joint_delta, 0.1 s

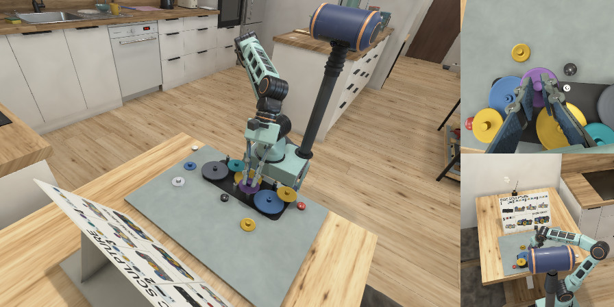R joints -83 -36 -48 126 136 -55 38, 425 82 864, 48 13 -86, 25 -97 -1, 14. Torso joints 55. Base. Camera 931 282 1372, -69 -38 -61, -54 84 9

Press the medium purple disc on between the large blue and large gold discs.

R501500499504498505502486
